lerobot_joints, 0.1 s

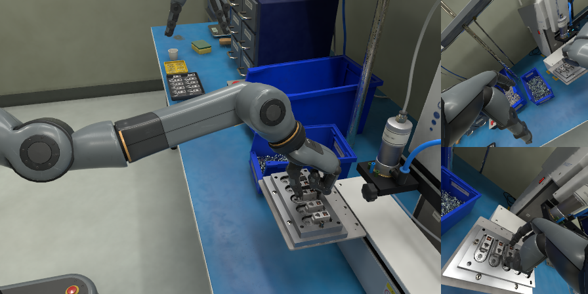R joints 55 19 -11 46 11 -64 24, 791 -295 187, 0 -4 -100, 98 -21 0, 13, tips 17 25 123, 25 64 124, 6 45 63, -14 43 57. L joints 90 44 -66 100 63 -87 74, 628 -6 423, 0 0 -100, -100 0 0, 96, tips 17 13 122, 29 -106 123, 6 -107 125, -18 -107 121. Torso joints 730. Camera 502 -787 692, 18 79 -59, 98 -22 0
{"right_j1.pos": 54.6, "right_j2.pos": 19.1, "right_j3.pos": -11.4, "right_j4.pos": 46.2, "right_j5.pos": 11.4, "right_j6.pos": -63.7, "right_j7.pos": 23.9, "right_grip.pos": 14, "right_thumb_x.pos": 17.3, "right_thumb_y.pos": 24.8, "right_thumb_z.pos": 123.1, "right_index_x.pos": 25.1, "right_index_y.pos": 64.1, "right_index_z.pos": 124.5, "right_middle_x.pos": 5.6, "right_middle_y.pos": 45.0, "right_middle_z.pos": 63.0, "right_ring_x.pos": -13.6, "right_ring_y.pos": 43.0, "right_ring_z.pos": 56.6, "left_j1.pos": 89.8, "left_j2.pos": 43.5, "left_j3.pos": -65.7, "left_j4.pos": 99.6, "left_j5.pos": 63.1, "left_j6.pos": -87.1, "left_j7.pos": 74.0, "left_grip.pos": 100, "left_thumb_x.pos": 16.8, "left_thumb_y.pos": 12.6, "left_thumb_z.pos": 122.0, "left_index_x.pos": 29.1, "left_index_y.pos": -106.0, "left_index_z.pos": 123.5, "left_middle_x.pos": 5.6, "left_middle_y.pos": -106.9, "left_middle_z.pos": 124.6, "left_ring_x.pos": -18.0, "left_ring_y.pos": -107.0, "left_ring_z.pos": 121.0, "t1.pos": 730.2}

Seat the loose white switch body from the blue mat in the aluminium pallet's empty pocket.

{"right_j1.pos": 54.8, "right_j2.pos": 19.5, "right_j3.pos": -9.6, "right_j4.pos": 45.6, "right_j5.pos": 14.1, "right_j6.pos": -63.3, "right_j7.pos": 22.6, "right_grip.pos": 0, "right_thumb_x.pos": 19.9, "right_thumb_y.pos": 39.6, "right_thumb_z.pos": 119.2, "right_index_x.pos": 24.2, "right_index_y.pos": 50.2, "right_index_z.pos": 119.5, "right_middle_x.pos": 5.6, "right_middle_y.pos": 45.0, "right_middle_z.pos": 62.9, "right_ring_x.pos": -13.4, "right_ring_y.pos": 42.6, "right_ring_z.pos": 56.6, "left_j1.pos": 89.7, "left_j2.pos": 43.6, "left_j3.pos": -65.7, "left_j4.pos": 99.6, "left_j5.pos": 63.1, "left_j6.pos": -87.1, "left_j7.pos": 74.0, "left_grip.pos": 100, "left_thumb_x.pos": 16.8, "left_thumb_y.pos": 12.6, "left_thumb_z.pos": 122.0, "left_index_x.pos": 29.1, "left_index_y.pos": -106.0, "left_index_z.pos": 123.5, "left_middle_x.pos": 5.6, "left_middle_y.pos": -106.9, "left_middle_z.pos": 124.6, "left_ring_x.pos": -18.0, "left_ring_y.pos": -107.0, "left_ring_z.pos": 121.0, "t1.pos": 730.2}
